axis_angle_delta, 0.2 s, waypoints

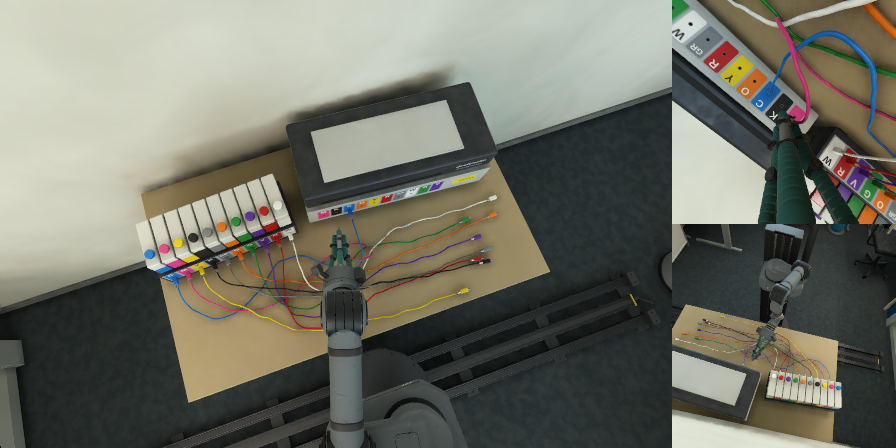R 594 -1 97, 86 -26 -43, -41 12 -90, 15. Base. Camera 315 97 1303, 26 -8 -96, -32 -95 -1

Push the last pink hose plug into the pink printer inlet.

position: 1.5 1.8 -0.9; rotation: 0.00 0.00 1.00 7.5; gripper: 0.0
base: 0.0 0.0 0.0
